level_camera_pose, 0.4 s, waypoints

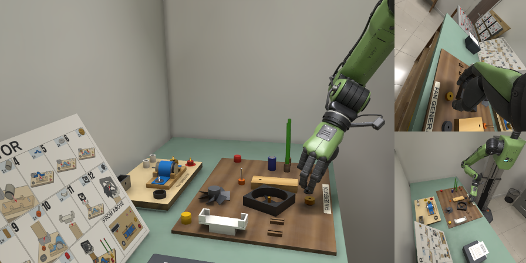R 266 357 815, -21 97 16, -65 -1 -76, 41, tips 15 19 124, 24 75 126, 6 75 125, -10 40 66. Base. Camera 428, -1 27 96, 100 3 0
R566589454479597516435499424041t500500500i500500500m500500500r500500500 B500500500

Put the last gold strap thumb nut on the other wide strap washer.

R565601454482597516435500424041
